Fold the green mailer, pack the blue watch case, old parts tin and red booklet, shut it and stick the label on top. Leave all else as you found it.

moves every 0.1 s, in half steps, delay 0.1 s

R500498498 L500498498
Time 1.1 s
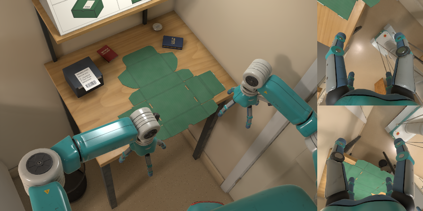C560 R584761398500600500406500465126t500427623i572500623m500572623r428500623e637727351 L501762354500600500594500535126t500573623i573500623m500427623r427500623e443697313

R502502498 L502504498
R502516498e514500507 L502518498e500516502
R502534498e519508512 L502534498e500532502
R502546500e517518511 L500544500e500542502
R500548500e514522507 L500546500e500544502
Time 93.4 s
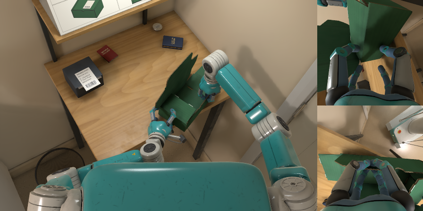C560 R563782422507600497403506477002t500493623i506500623m500509622r493500622e602739365 L521783400517539591569561461059t500538623i538500623m500465622r462500623e445770327

L502506491486472501500m500498501e554506492
L504506491484472502500i486500497m500497501e554500496
L506506490484472504500i486500497e557498497
L503506493489482505500
Lt500501500
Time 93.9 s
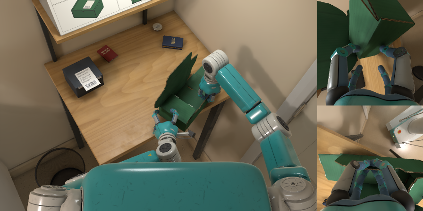C560 R563782422507600497403506477002t500493623i506500623m500509622r493500622e602739365 L522782398495548588577557473061t500537623i538500624m500463623r462500623e458771326

hold
hold
L503506497494510508500
L510504498491522512500i486500496
L514504499489530513500
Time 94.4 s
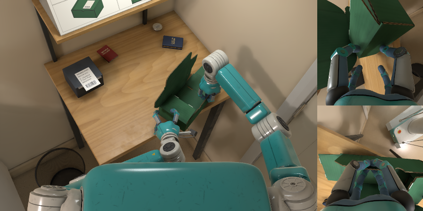C560 R563782422507600497403506477002t500493623i506500623m500509622r493500622e602739365 L523782397497549587575559469062t500538623i536500623m500463623r462500623e457770327

L514504499489532513500
L512506499488530511500i491500498
L512506499488530509500i493500499
L511506502487532507500i495500500e469486526
Rt500524482i468501471m499467470 L511506502487532507500i496500501
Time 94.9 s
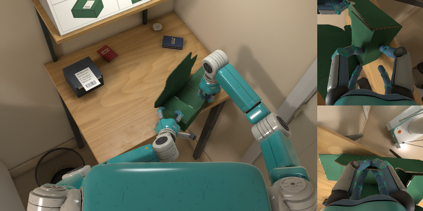C560 R563782422507600497403506477002t500493623i506500623m500509622r493500622e602739365 L527780398516556581559561447062t500538623i531500621m500463623r462500623e450768332

L509506504487532507500i498500502
L509506504487530505500i500500502
L508506506487530505500i502500502
L508504506487530505500i502500501
L508502506483526508500i503500501
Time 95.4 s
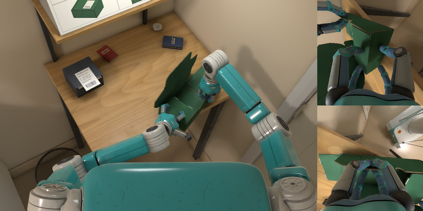C560 R563782422507600497403506477002t500493623i506500623m500509622r493500622e602739365 L529780399535564568539556427062t500538623i532500623m500463623r462500623e443763339

L508498506478522511500i503500501
L506496507473514516500i503500501e513460548
L504494507470506521500i503500501
L504494507468500524500
L506492507468500524500
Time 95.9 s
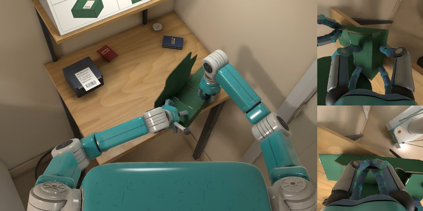C560 R563782422507600497403506477002t500493623i506500623m500509622r493500622e602739365 L531779400532584545522539411062t500538623i538500624m500463623r462500623e448754350

L504494507468500524500i501500500
L504494507468500524500
L504494507468498524500
L506496507470498523500
L503500505481500515500
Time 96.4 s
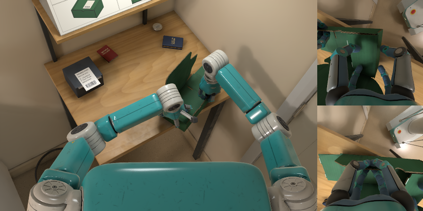C560 R563782422507600497403506477002t500493623i506500623m500509622r493500622e602739365 L532777401515596522517519403062t500538623i538500623m500463623r462500623e462742358

Lm500499500
hold
Li502500501
L498504500
L498502500i503500501
L498500500
R505508495
R506510492 L500500502
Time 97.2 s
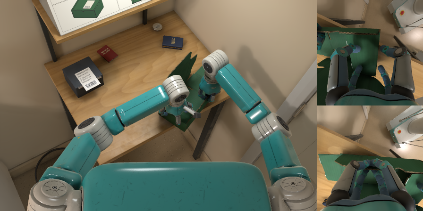C560 R563782422507600497403506477002t500493623i506500623m500509622r493500622e602739365 L532776401511598516516514402062t500538623i538500623m500462623r462500623e463741359

R506510492498500498500
hold
hold
R505510493501500504500 L500500500
R506510492506500509500
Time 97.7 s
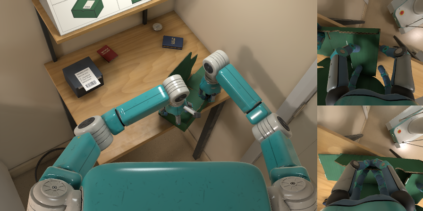C560 R563782422505600498403504477002t500493623i506500623m500509622r493500622e603740365 L532776401511598516515514402062t500538623i538500623m500462623r462500623e463741359

R506510492507498511500
R505510493507498511500
hold
R501508496500500502500
hold
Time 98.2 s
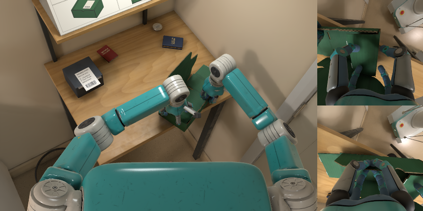C560 R564782421498600504403498477002t500493622i506500623m500509622r493500622e607743362 L532776401511598516516514402062t500538623i539500623m500462623r462500623e463741359

Li500500501
Lt500496500i496500500m500504500r504500500
L497506497502500500500t500495500i494500500m500505500r505500500
L495514495502500498500t500495500
L492520494t500495500i494500499m500505500r505500500
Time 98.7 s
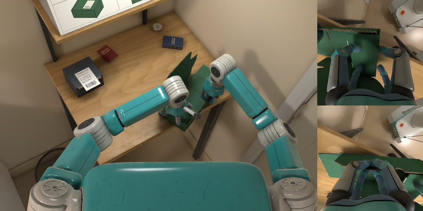C560 R564782421497600504403498477002t500493622i506500623m500509622r493500622e607743362 L531778401512598517516515402055t500534623i536500624m500465623r466500623e462743358

L495524495t500499500i494500499m500505500r505500500
L495524495t500501500i494500500
L497526495i495500500m500505500r504500500
L497522495i501500500m500499500r504500500
L497518495i501500500m500499500r504500500
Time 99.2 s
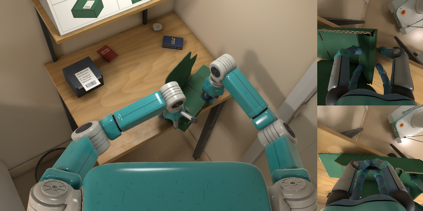C560 R564782421497600504403498477002t500493622i506500623m500509622r493500622e607743362 L530784400512598517516515402052t500533623i531500623m500468623r472500623e461746356

L497514495r504500500
L497512497r504500500
L497506497r504500500
L497500495r504500500
L497496495r504500500
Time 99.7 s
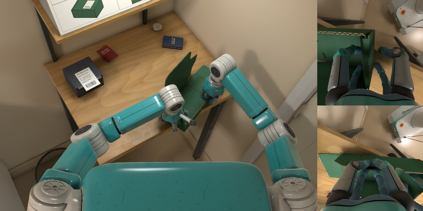C560 R564782421497600503403498477002t500493622i506500623m500509622r493500622e607743362 L529786399512598517516515402054t500534623i533500624m500466623r477500623e460747355

L499492496r505500500
L499486496r505500500
L500484498r505500500
Ri468501471m499467469r530501473 L498484498r505500500
L500486498r505500500
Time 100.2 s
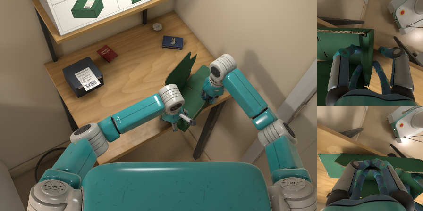C560 R564782421497600503403498477002t500493622i506500623m500509622r493500622e607743362 L529784399512598517516515402055t500534623i534500624m500465624r484500623e459746356

Lr505500500
Li498500499m500501500r505500500
Lr505500500
Lt500494498i490500497m500509498r507500496
L500496500t500484495i476500492m500523492r520500487
Lt500477490i465500484m500534484r529500476
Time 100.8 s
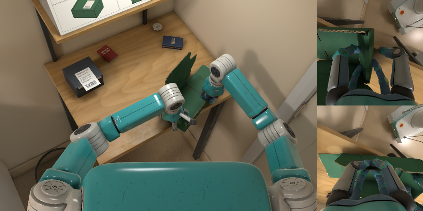C560 R564782421497600503403498477002t500493622i506500623m500509622r493500622e607743362 L529783398512598517516515402049t500530622i532500623m500467623r489500623e459746356

Lt500480491i468500483m500532484r530500475
Lt500490495i471500484m500528485r530500475
Lt500498500
Lt500501501
hold
hold
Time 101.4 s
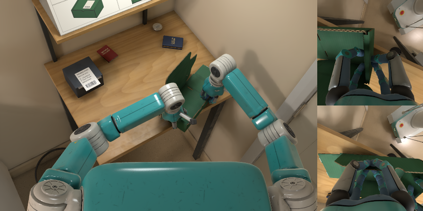C560 R564782421497600503403498477002t500493622i506500623m500509622r493500622e607743362 L529783399512598517517515402023t500511615i525500621m500474621r489500623e460746356

hold
hold
L500494498
L500490498t500498499i471500482m500529483r532500472
Li470500482r533500472
Lm500530483
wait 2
L500492498
Rt499523483i468501471m499467469r530501473 L500490498
